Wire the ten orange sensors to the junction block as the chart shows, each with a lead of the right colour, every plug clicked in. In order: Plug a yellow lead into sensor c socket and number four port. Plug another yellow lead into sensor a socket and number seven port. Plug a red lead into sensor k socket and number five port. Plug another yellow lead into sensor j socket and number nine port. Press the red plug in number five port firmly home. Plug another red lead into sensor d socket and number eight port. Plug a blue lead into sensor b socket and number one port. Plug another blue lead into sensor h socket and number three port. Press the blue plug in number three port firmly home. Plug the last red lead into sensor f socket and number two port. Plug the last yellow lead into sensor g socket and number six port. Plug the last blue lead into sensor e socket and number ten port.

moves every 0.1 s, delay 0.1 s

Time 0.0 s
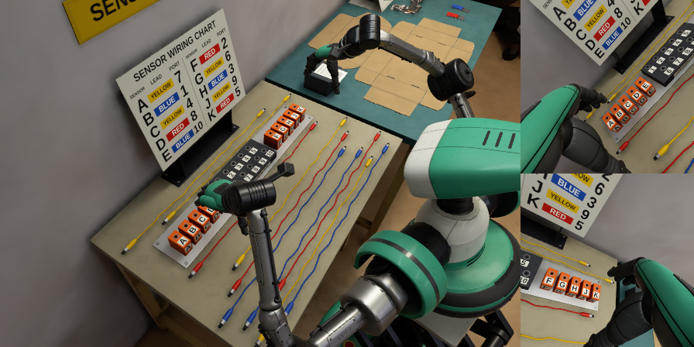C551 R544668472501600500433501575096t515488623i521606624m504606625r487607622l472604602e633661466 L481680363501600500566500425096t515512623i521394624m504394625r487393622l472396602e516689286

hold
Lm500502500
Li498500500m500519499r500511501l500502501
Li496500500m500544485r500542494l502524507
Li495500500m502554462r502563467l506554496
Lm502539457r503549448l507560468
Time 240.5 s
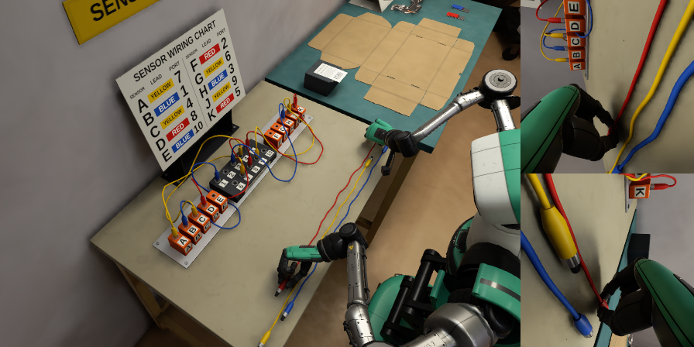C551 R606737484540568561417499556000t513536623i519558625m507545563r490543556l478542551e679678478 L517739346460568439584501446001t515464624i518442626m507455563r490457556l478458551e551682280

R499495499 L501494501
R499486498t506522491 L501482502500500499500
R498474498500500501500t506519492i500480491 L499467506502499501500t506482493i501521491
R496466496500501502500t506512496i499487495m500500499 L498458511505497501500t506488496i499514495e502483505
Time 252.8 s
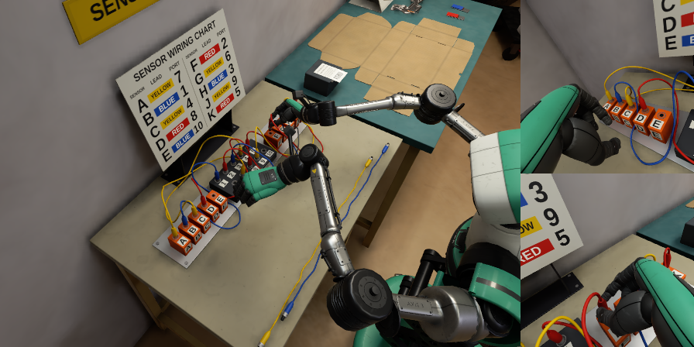C551 R509713477429571498497500600001t514535624i516559625m507545563r490543556l478542551e629681462 L490703388466594506591531529010t515471624i515435625m506457574r490460566l478461560e546672307

L507507463483511497500
L507507463483511497500e506500469
L508507463483511498500
L508507463483510498500
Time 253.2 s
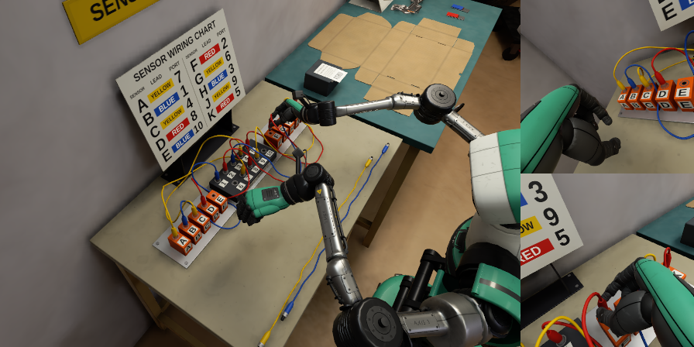C551 R509713477429571498497500600001t514535624i516559625m507545563r490543556l478542551e629681462 L493706372469594489595532506010t515471624i515435625m506457574r490460566l478461560e548672294

L508507464483510497500
L507507464484510497500
L507507463484511497500
L508507463483511498500
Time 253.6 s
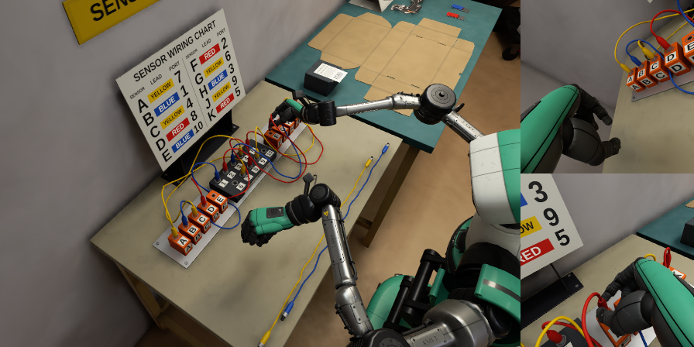C551 R509713477429571498497500600001t514535624i516559625m507545563r490543556l478542551e629681462 L496709356469591472595527485010t515471624i515435625m506457574r490460566l478461560e552676282

L508507463483511498500
L508508463483510497500
L508509463483510497500
L508511463483510497500
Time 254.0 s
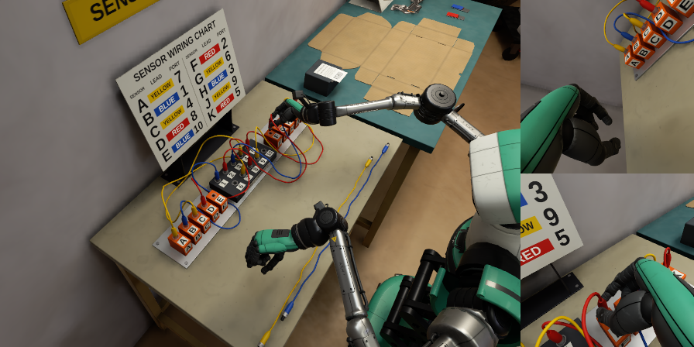C551 R509713477429571498497500600001t514535624i516559625m507545563r490543556l478542551e629681462 L499711341467584456592518465010t515471624i515435625m506457574r490460566l478461560e558682270

L509517461484510498500
R501500500500501500500 L509523459485510498500
L508529462487508498500
L507530467490506498500
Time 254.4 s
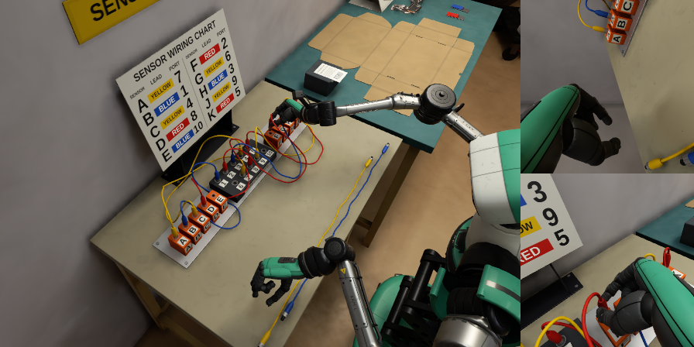C551 R509713477429571499498500600001t514535624i516559625m507545563r490543556l478542551e628681462 L503720324462574445586507450010t515471624i515435625m506457574r490460566l478461560e568693258

L506527474492505499500
R500499500 L505523478494504499500
L504518483495503499500e517516491
L503513487496502499500
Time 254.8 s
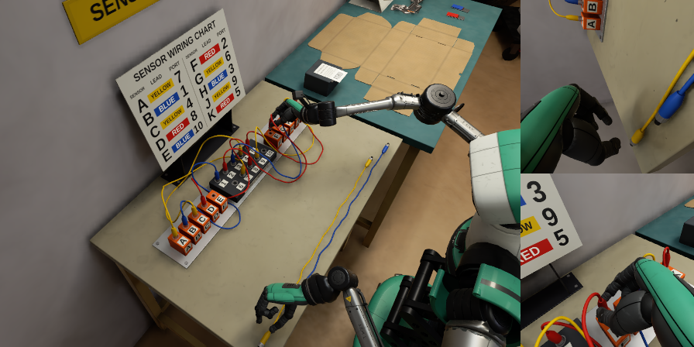C551 R509713477429571499498500600001t514535624i516559625m507545563r490543556l478542551e628681462 L505729315460569440583501445010t515471624i515435625m506457574r490460566l478461560e577701251

L501507493498501500500
hold
hold
hold
R500502500498500498500
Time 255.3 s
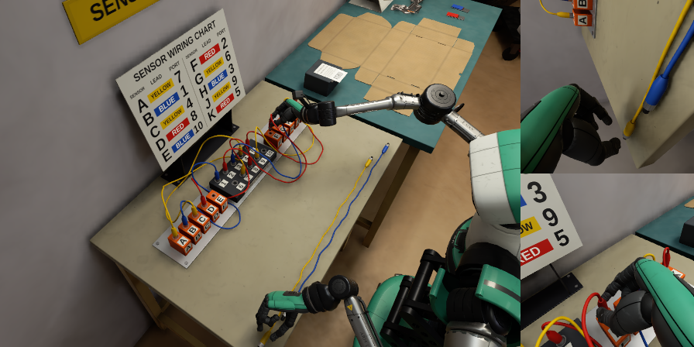C551 R509713477429571499498500600001t514535624i516559625m507545563r490543556l478542551e628681462 L505731313459568439583500444010t515471624i515435625m506457574r490460566l478461560e578703251

R500504500496499497500
R500505500497499497500
R500504501
R500504500
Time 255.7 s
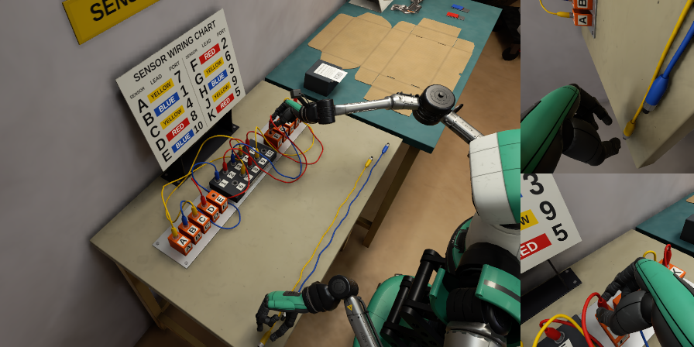C551 R509715477432573495497504600001t514535624i516559625m507545563r490543556l478542551e628682462 L505731313459568439583500444010t515471624i515435625m506457574r490460566l478461560e578703251

R500503500
R500503500
R500503500
R500503500
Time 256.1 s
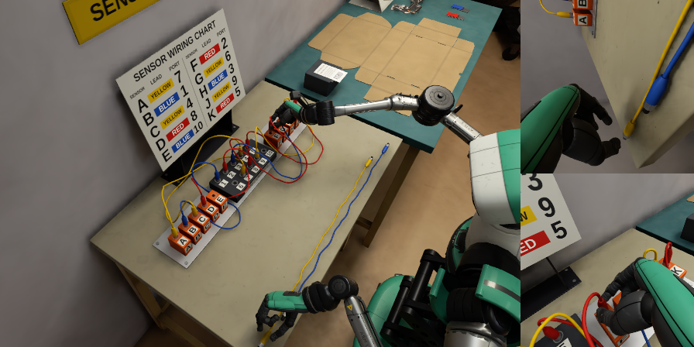C551 R509716477432573496497503600001t514535624i516559625m507545563r490543556l478542551e628682462 L505731313459568439583500444010t515471624i515435625m506457574r490460566l478461560e578703251

R500503500
R500504500
R500505500t502513496i502486496
R499505500t502516494i503484494
